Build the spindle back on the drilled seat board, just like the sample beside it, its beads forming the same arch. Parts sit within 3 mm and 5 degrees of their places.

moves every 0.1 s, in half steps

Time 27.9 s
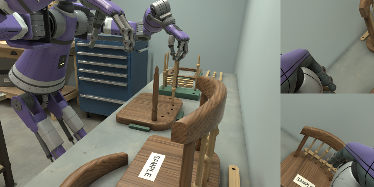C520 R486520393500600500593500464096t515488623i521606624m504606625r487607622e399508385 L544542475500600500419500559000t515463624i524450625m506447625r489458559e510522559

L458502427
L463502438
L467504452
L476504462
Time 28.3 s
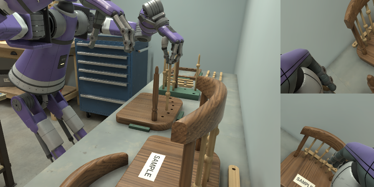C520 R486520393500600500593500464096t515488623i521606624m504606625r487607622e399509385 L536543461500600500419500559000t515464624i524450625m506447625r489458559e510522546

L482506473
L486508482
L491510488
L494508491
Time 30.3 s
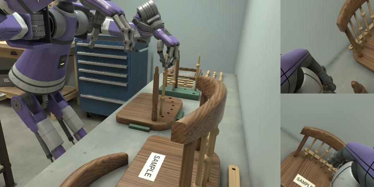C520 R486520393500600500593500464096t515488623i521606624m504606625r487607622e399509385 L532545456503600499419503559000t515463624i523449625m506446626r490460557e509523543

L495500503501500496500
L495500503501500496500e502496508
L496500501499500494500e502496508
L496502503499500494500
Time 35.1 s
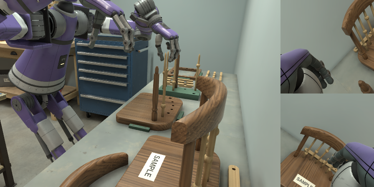C520 R486520393500600500593500464096t515488623i521606624m504606625r487607622e399509385 L532539461508600499420507559024t515473624i524434625m506434625r490460566e510520545

L510484578
L512490594500500502500
L511496602501500504500
L512500606e488502599
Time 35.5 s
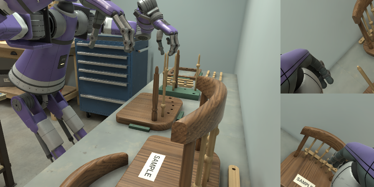C520 R486520393500600500593500464096t515488623i521606624m504606625r487607622e399509385 L534537482506600499419506559024t515473624i524434625m506434625r490460566e510521563

L511500602501500504500
L512500606
L512502604501500504500
L514504605
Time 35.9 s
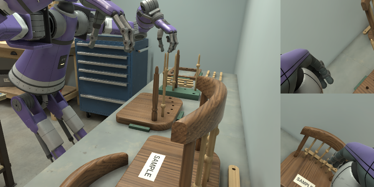C520 R486520393500600500593500464096t515488623i521606624m504606625r487607622e399509385 L537538505504600499419504559024t515473624i524434625m506434625r490460566e504522585

L514502603
L511502602501500504500e448488584
L512504604e443484579
L513506601501500504500e440486574
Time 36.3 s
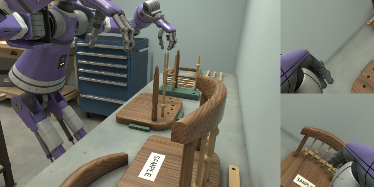C520 R486520393500600500593500464096t515488623i521606624m504606625r487607622e399508385 L539538527502600499419502559024t515473624i524434625m506434625r490460566e492520604

L513508601e437482568
L512512598500498502500
L511516590500498502500
L507522564502500502500
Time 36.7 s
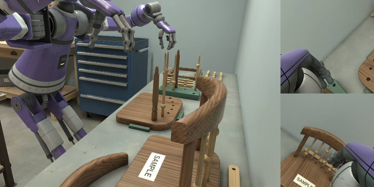C520 R486520393500600500593500464096t515488623i521606624m504606625r487607622e399509385 L541541548501600499419501558024t515473624i524434625m506434625r490460566e478516617

L504532538
L502544518500500502500
L501548504
L500546500
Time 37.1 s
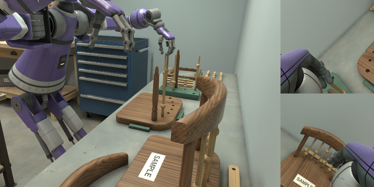C520 R486520393500600500593500464096t515488623i521606624m504606625r487607622e399509385 L542551551500600500419500559024t515473624i524434625m506434625r490460566e473516620

L500536500
L500520500
hold
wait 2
Lt500495500i500505500m500505500
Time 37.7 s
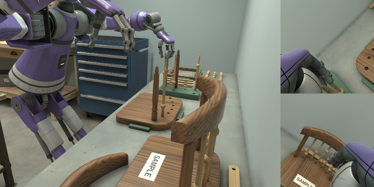C520 R486520393500600500593500464096t515488623i521606624m504606625r487607622e399509385 L541554551500600500419500559024t515473624i524434625m506434625r490460566e472516621

hold
Lt500495500i500505500m500505500
Lt500496500i500506500m500505500
Lt500496500i500505500m500505500
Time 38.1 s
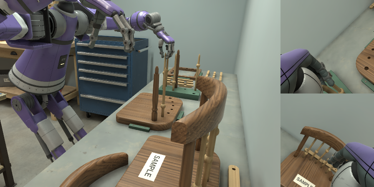C520 R486520393500600500593500464096t515488623i521606624m504606625r487607622e399509385 L541554551500600500419500559013t515467624i524440626m506440625r490460566e472516621

Lt500496500i500506500m500505500
Lt500496500i500506500m500505500
Lt500496500i500506500m500505500
Lt500499500i500502500m500501500
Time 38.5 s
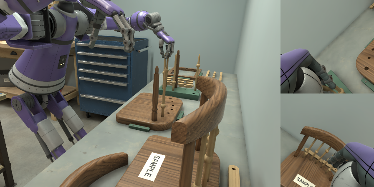C520 R486520393500600500593500464096t515488623i521606624m504606625r487607622e399509385 L541554551500600500419500559003t515464625i524447626m506445626r490460566e473516621

Lt500495498i499502498m500502498r500499499
Lt500493498m500502498r500500497
Lt500492498i499503499m500504498
L500492500i499504499r500500497
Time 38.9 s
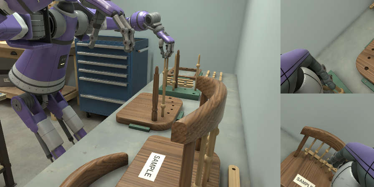C520 R486520393500600500593500464096t515488623i521606624m504606625r487607622e399509385 L541554551500600500419500559001t515462624i524447625m506445625r490460564e473516621

L500476500t500494498r500500497
L500462500r500500497
L500456500
L499460496r500499498
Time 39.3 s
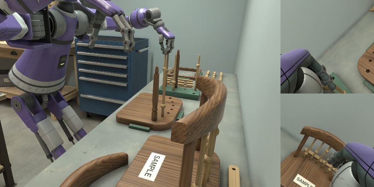C520 R486520393500600500593500464096t515488623i521606624m504606625r487607622e399509385 L541547551500600500419500559001t515463624i524447625m507446625r490460560e474516620

L498472490t500496499i500502500
L494486483
L493492475r500499501
L492494463t500495499m500503499
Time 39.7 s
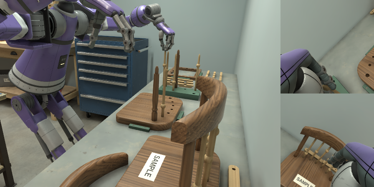C520 R486520393500600500593500464096t515488623i521606624m504606625r487607622e399509385 L541543548500600500419500559002t516463624i524447626m507446625r490459559e477516618

L492494451
L491496437e540512467
L492498422i499502499
L494500413
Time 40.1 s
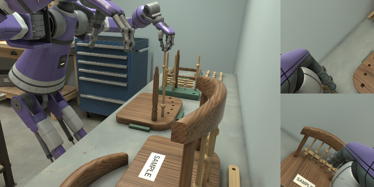C520 R486520393500600500593500464096t515488623i521606624m504606625r487607622e399508385 L539542534500600500419500559001t516463625i524448626m507446626r490458560e486519610

L494502405t500494498
L495500399
L497500390
L499500388i499503499e555504403
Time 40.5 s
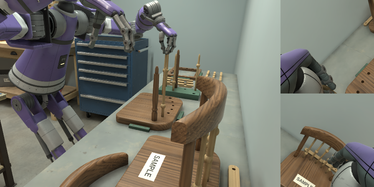C520 R486520393500600500593500464096t515488623i521606624m504606625r487607622e399509385 L538542515499600500419500559001t516462624i524447626m507446626r490458560e499524593

L501500387m499504498r500500499e547498402
L500500394
L501500398t500494498
L503500407
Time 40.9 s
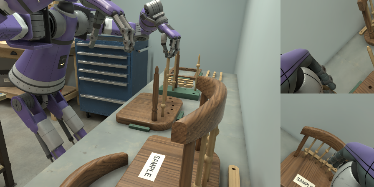C520 R486520393500600500593500464096t515488623i521606624m504606625r487607622e400509385 L539542488499600500419499559001t516462624i524447626m506446625r490458559e508523571

L502500414r499500499
L503502426
L504502440
L502504453
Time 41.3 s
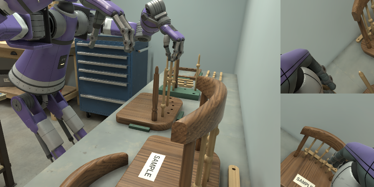C520 R486520393500600500593500464096t515488623i521606624m504606625r487607622e400509385 L539542473499600500419499559001t516462624i524447626m506446625r490458558e510523555

L501506467500500498500
L501508477
L501510485
L502510489
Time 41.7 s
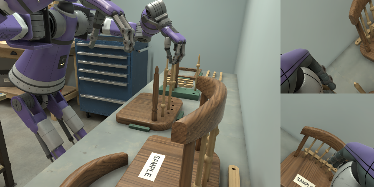C520 R486520393500600500593500464096t515488623i521606624m504606625r487607622e400509385 L540544466500600500419500559001t516462624i524447626m506446625r489458558e510523550

L501506496
hold
hold
hold
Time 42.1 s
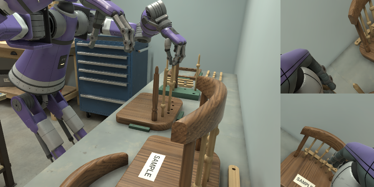C520 R486520393500600500593500464096t515488623i521606624m504606625r487607622e400509385 L540545465500600500419500559001t516462624i524447626m506446625r489458558e510523550

Lt499494498m500502499r500501499
hold
hold
Lm500503499r500501500
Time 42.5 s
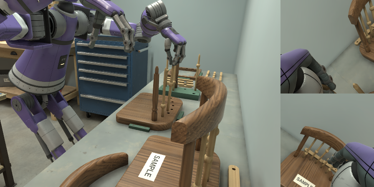C520 R486520393500600500593500464096t515488623i521606624m504606625r487607622e399509385 L540545465500600500419500559000t515462624i524447626m506445626r489459557e510523550

hold
hold
hold
hold
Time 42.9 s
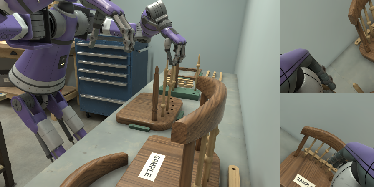C520 R486520393500600500593500464096t515488623i521606624m504606625r487607622e399509385 L540545465500600500419500559000t515462624i524447626m506445626r489460558e510523550

hold
L502500500
L504500499
L504500499
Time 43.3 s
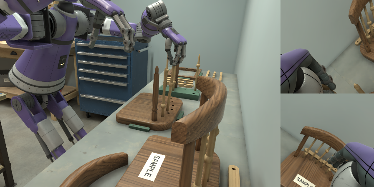C520 R486520393500600500593500464096t515488623i521606624m504606625r487607622e399509385 L541545465500600500419500559000t515462624i524447626m506445626r489460558e510523550

L504502499
L504502497
L504502497
L506500499
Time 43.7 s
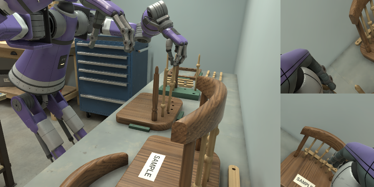C520 R486520393500600500593500464096t515488623i521606624m504606625r487607622e399509385 L541545465500600500419500559000t515462624i524447626m506445626r489460558e510523549

hold
L502500500
hold
hold
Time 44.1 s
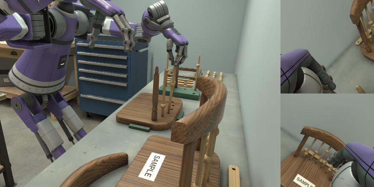C520 R486520393500600500593500464096t515488623i521606624m504606625r487607622e399509385 L542545465500600500419500559000t515462624i524447626m506445626r489460558e510523549

L496500503500500498500
L493500504497500496500
L491500506497500496500
L493500506497500496500e501498512
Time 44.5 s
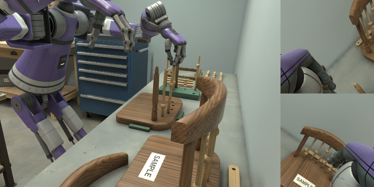C520 R486520393500600500593500464096t515488623i521606624m504606625r487607622e399509385 L541545465502600499419502559000t515462624i524447626m506445626r489460558e510524551

L493500506499500496500
L491500504499500496500
L491500504497500496500
L493500504497500496500
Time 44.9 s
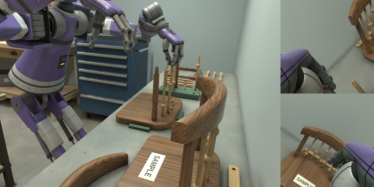C520 R486520393500600500593500464096t515488623i521606624m504606625r487607622e399509385 L539545467506600497419506559000t515462624i524447626m506445626r489460558e510524553

hold
hold
hold
hold
hold
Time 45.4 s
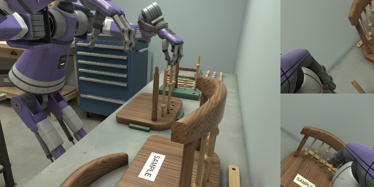C520 R486520393500600500593500464096t515488623i521606624m504606625r487607622e399509385 L539545467506600497419507559000t515462624i524447626m506445626r489460558e510525554

hold
L500502500
L502506500
L502508502
L502508502
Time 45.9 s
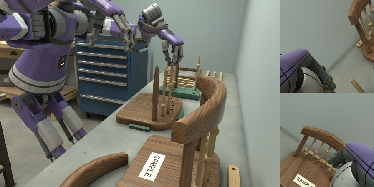C520 R486520393500600500593500464096t515488623i521606624m504606625r487607622e399509385 L539546467506600497419507559000t515462624i524447626m506445626r489460558e510525554

L502510500
L500512500
L500508500
hold
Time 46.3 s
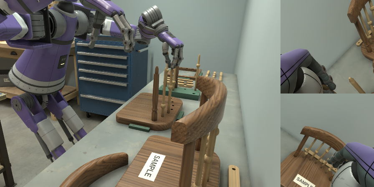C520 R486520393500600500593500464096t515488623i521606624m504606625r487607622e399509385 L539549467506600497419507559000t515462624i524447626m506445626r489460558e510526554

hold
hold
hold
hold
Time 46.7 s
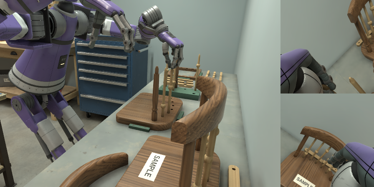C520 R486520393500600500593500464096t515488623i521606624m504606625r487607622e399509385 L539549467506600497419507559000t515462624i524447626m506445626r489460558e510526554

L500506498r500501500
L500514498
L502520498
L502524498r501501500
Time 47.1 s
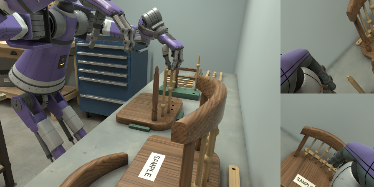C520 R486520393500600500593500464096t515488623i521606624m504606625r487607622e399509385 L539550466506600497419507559000t515462624i524447626m506445626r489461558e509528554

L500520498
L500512500r500501501
L500506500
hold
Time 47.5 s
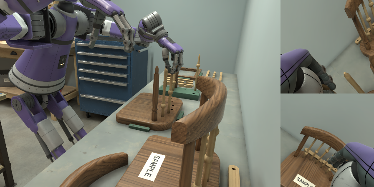C520 R486520393500600500593500464096t515488623i521606624m504606625r487607622e399509385 L539554466506600497419507559000t515462624i524447626m506445626r490462558e509529554

hold
Lt501503500i500499500m500501500
Lt501502499i500499500m500501500
Lt502502499i500501500m500499500
Lt501502499
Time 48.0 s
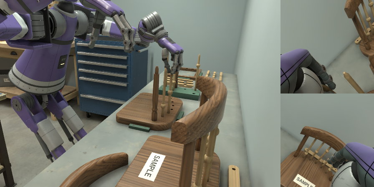C520 R486520393500600500593500464096t515488623i521606624m504606625r487607622e399509385 L539554466506600497419507559004t516464623i524446626m506445626r490462559e509529554

Lt501505500i500501500m500499500
Lt500508501m500501500
Lt498508501m500501500
Lt497504501
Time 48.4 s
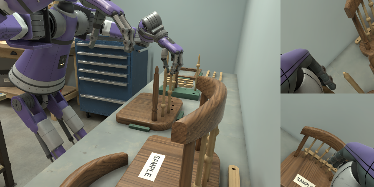C520 R486520393500600500593500464096t515488623i521606624m504606625r487607622e399509385 L539554466506600497419507559009t517470624i524447626m506445626r490462559e509530554

Lt498502500
Lt499501500
hold
hold
L502498500t501494500i500492499m500493499r501499506
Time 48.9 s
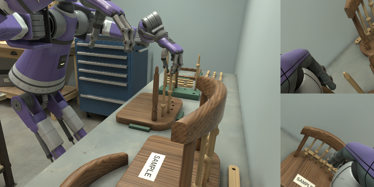C520 R486520393500600500593500464096t515488623i521606624m504606625r487607622e399509385 L539554466506600497419507559012t514474624i524447626m506445626r490462559e509530554

L504490497t501499500i500485500m500488499
L502454498
L502420502i500493500r500498503e508454490
L506428511t500501500e507458503
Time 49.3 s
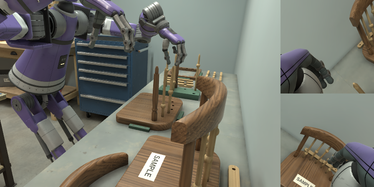C520 R486520393500600500593500464096t515488623i521606624m504606625r487607622e399509385 L540543466506600497419507559024t515472624i524434626m506434625r491460565e510524553

L513454524e503474516
L530474547
L543484567500500502500
L550492583
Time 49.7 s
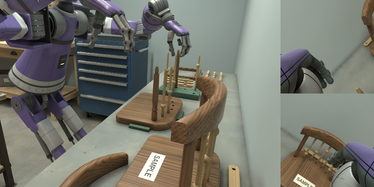C520 R486520393500600500593500464096t515488623i521606624m504606625r487607622e399509385 L547537478505600497419506559024t515473624i524434625m506433625r491460566e510521560

L553496589500500502500
L556500590502500502500
L558500590502500502500
L555502588e488494552
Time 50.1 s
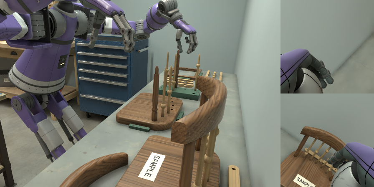C520 R486520393500600500593500464096t515488623i521606624m504606625r487607622e399509385 L557537495504600498419505559024t515473624i524434625m506433625r491460566e508521573

L555502588500500502500e486494550
L556502590501500504500e487492544
L553502589
L553502589502500502500
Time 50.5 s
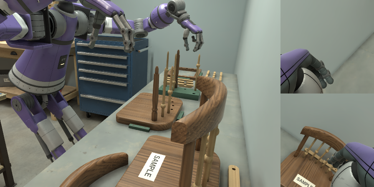C520 R486520393500600500593500464096t515488623i521606624m504606625r487607622e399509385 L570538517502600498419503559024t515473624i524434625m506433625r491460566e505520583

L555504588
L555506588
L556508590502498502500
L550512581
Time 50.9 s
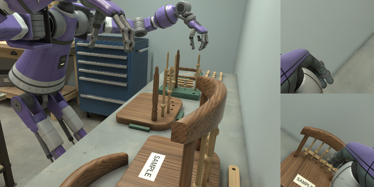C520 R486520393500600500593500464096t515488623i521606624m504606625r487607622e399509385 L582539537500600500419501559024t515473624i524434625m506433625r491460566e503519586

L545516570
L533524552500500500500
L519532533
L509544514
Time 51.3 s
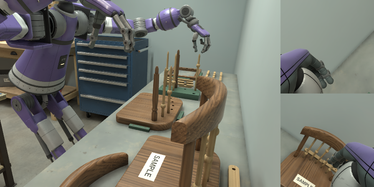C520 R486520393500600500593500464096t515488623i521606624m504606625r487607622e399509385 L588544547500600499419500559024t515473624i524434625m506433625r491460566e504519585

L503550505502500500500
L500548500
L500536500e495510507
L500518500
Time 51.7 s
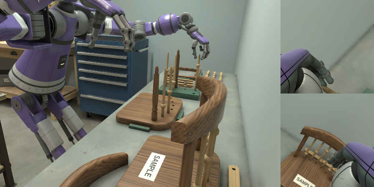C520 R486520393500600500593500464096t515488623i521606624m504606625r487607622e399509385 L589554547500600500419500559024t515473624i524434625m506433625r491460566e503523587

hold
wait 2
Lt500495500i500505500m500504500
hold
Li500505500m500504500
